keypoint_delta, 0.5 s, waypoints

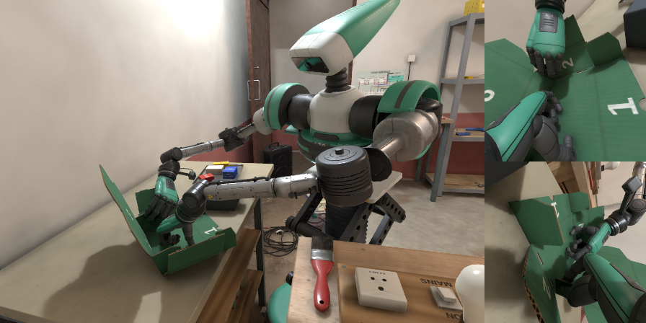R -299 419 735, -54 78 -32, 57 6 -82, 0, tips 12 39 123, 17 52 124, 7 51 125, -12 49 121, -28 49 109. L -205 457 638, 0 100 0, 87 0 -50, 29, tips 14 -16 107, 16 -78 107, 6 -44 74, -10 -40 66, -21 -39 60. Base. Camera 456, -2 31 95, 100 6 0

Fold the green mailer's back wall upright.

R501520499508506504508506504t508529486i502486494m499489494r500497499l500500500 L499511500497501503505501499t501499501i500500500m500500500r500500500l500500500 B500500500
